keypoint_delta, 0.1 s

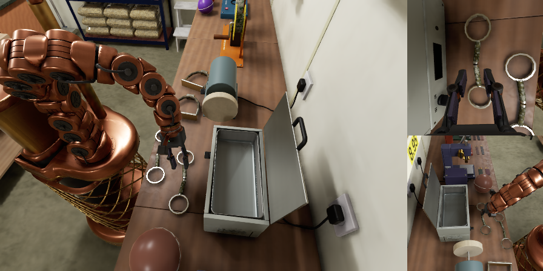R -81 630 357, 14 91 -39, -98 18 7, 32. Camera 714, 0 80 61, 100 0 0

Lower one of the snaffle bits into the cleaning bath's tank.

R501508497501500500501500499
